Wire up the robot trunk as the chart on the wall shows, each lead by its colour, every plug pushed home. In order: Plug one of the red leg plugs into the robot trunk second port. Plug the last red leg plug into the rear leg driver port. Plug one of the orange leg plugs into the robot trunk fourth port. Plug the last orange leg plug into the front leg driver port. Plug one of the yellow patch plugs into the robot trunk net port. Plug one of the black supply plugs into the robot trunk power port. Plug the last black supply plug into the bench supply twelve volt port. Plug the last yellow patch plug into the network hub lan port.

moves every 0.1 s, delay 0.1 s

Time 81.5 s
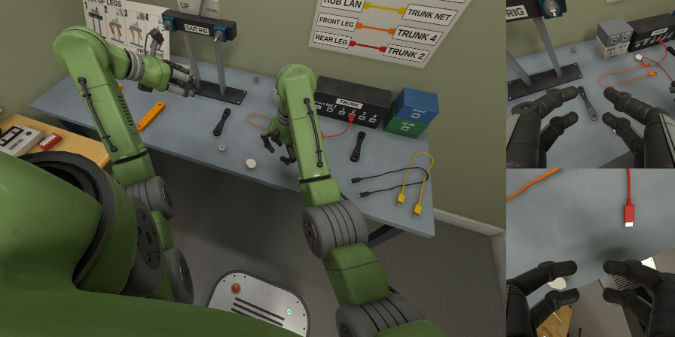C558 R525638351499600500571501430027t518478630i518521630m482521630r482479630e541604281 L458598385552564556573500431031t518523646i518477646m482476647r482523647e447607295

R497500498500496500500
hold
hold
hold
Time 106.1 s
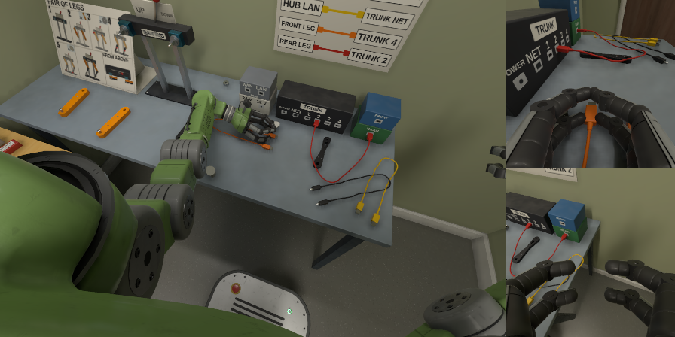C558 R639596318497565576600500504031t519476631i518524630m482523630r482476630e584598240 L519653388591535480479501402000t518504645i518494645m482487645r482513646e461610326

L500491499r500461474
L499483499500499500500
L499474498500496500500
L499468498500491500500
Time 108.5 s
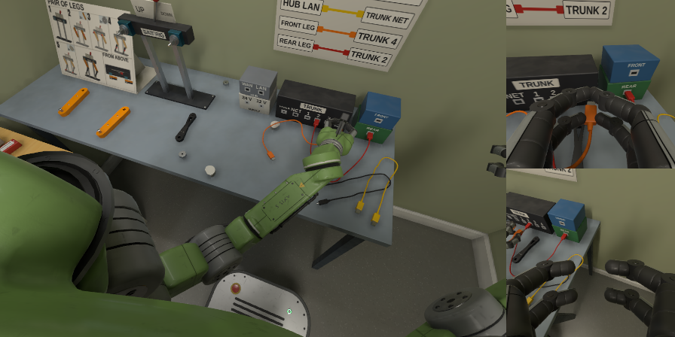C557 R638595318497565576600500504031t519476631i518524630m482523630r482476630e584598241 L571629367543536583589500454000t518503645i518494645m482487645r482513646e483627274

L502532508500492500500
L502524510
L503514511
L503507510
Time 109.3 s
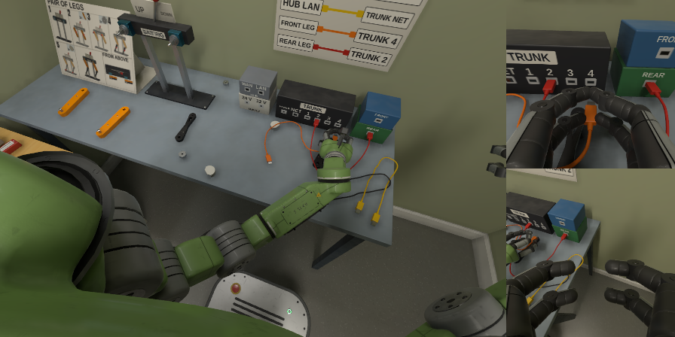C558 R638595318497565576600500504031t519476631i518524630m482523630r482476630e583598241 L574644373532536588594500466000t518503645i518494645m482487645r482513646e489629278

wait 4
L501500507
L503500514500499499500
L506499519
L506500520500498500500
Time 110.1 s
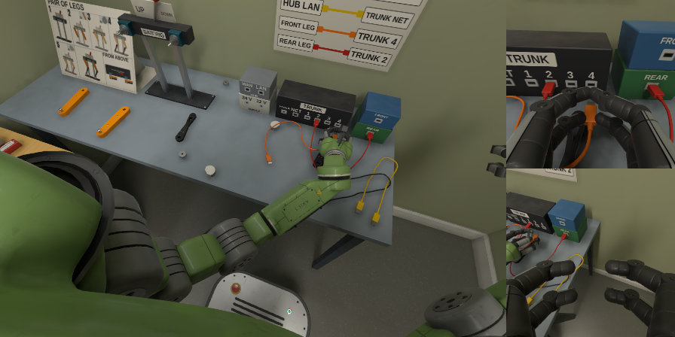C557 R638595318497565576600500504031t519476631i518524630m482523630r482476630e584598241 L575644376532535588594500466000t518503645i518494645m482487645r482513646e491628279

L505499518
L504499513
hold
L499499501
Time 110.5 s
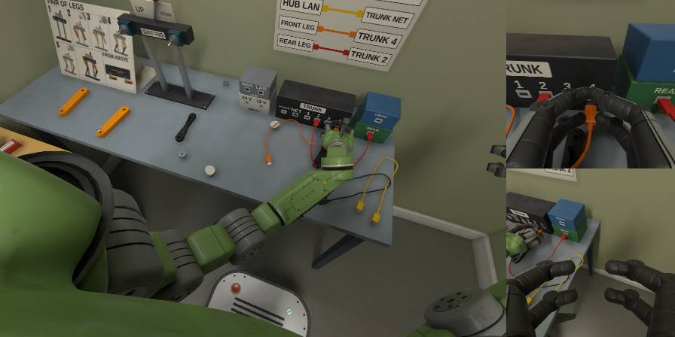C558 R638595318497565576600500504031t519476631i518524630m482523630r482476630e583598241 L578644384530535589595500468000t518503645i518494645m482487645r482513646e495625284

hold
hold
L500499502
L502499505
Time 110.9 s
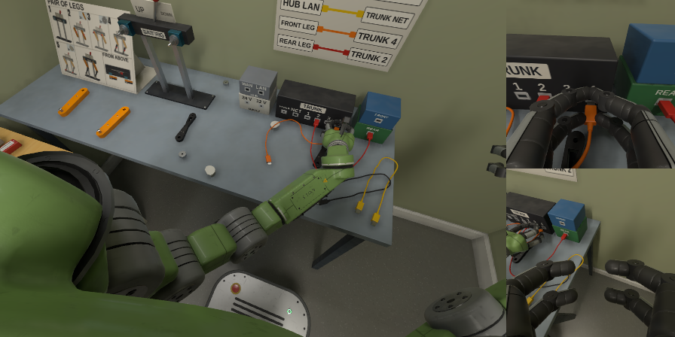C558 R638595318497565576600500504031t519476631i518524630m482523630r482476630e583598241 L578644384530536589595500468000t518503645i518494645m482487645r482513646e496625284

L502499506
L501499505
L500499505503499498500
L501499505506499497500m500538475
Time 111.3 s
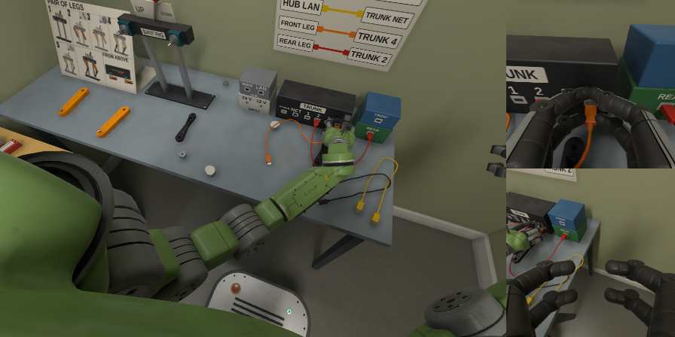C557 R638595318497565576600500504031t519476631i518524630m482523630r482476630e583598241 L579644386530535589595500468000t518503645i518494645m482487645r482513646e497624286

L501500506507500498500
L501500507506501498500
L502499509
L502499508502500499500
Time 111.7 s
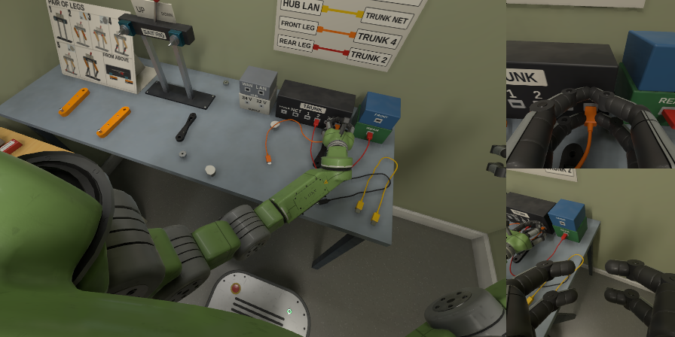C557 R638595318497565576600500504031t519476631i518524630m482523630r482476630e584598242 L580644388531528591595499468000t518503645i518494645m482487645r482513645e497626286

L501498507m500538476
L501499507
L500499504
L499499502
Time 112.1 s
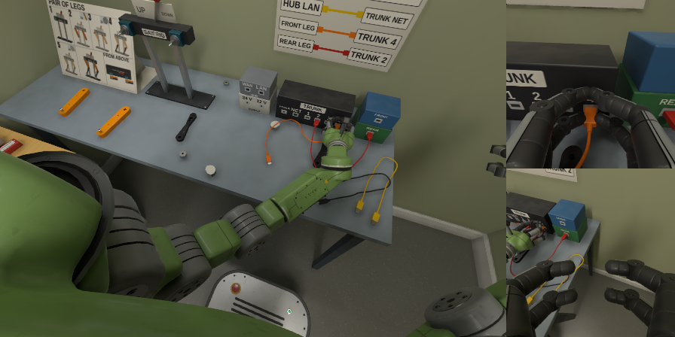C557 R639595318497565576600500504031t519476631i518524630m482523630r482476630e584598242 L580644389531527591595500468000t518503645i518494645m482487644r482513645e498626287

L499499500499500500500
L498499499497500501500
L498499499497500501500
hold
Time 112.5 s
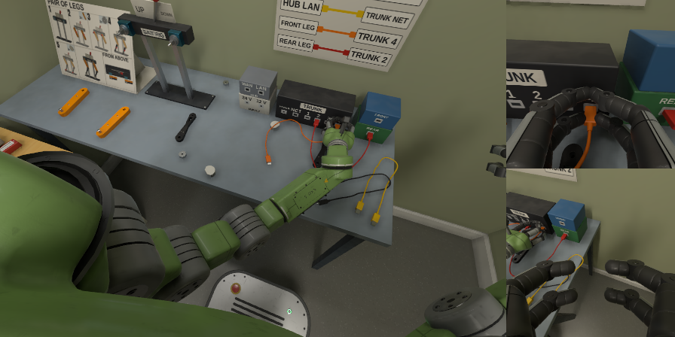C558 R638595318497565576600500504031t519476631i518524630m482523630r482476630e584598241 L579644388531530590595499468000t518503645i518494645m482487645r482513645e497625286

L499499499
hold
R498499500t500502500i500498500m500498500r500502500 Lt500475483i500537472r500462475
R494501502498499500500t500502499i500496499m500496499r500504499 Lt500485489i500526482m500528484r500471484
R490503503496499500500t500501500i500498500m500498500r500502500 Lt500504498i500503496m500508496r500492496
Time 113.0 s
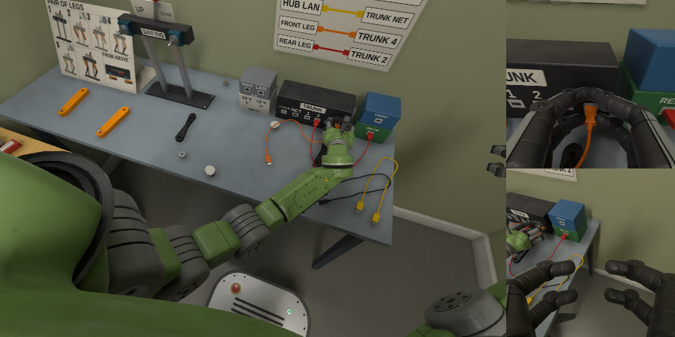C558 R638595318497565576600500504031t519477631i518523630m482523630r482477630e583598241 L579644388530531590595500468000t518503645i518494645m482487645r482513645e497625286

R484504506495499499500t500502498i500495498m500496498r500504498e498505507 Lt500518501i500484501m500492501r500508501e501499500
R480505508493499499500t500500501i500501501m500501501r500499501e497508509 L498497498t500518502i500482502m500489501r500511501e501498500
R476507510493499500500t500500501e496509511 L497490494m500489502r500511501e500497500
R473508511492499500500i500502501m500502501 L495482490m500494501r500506501e496499494
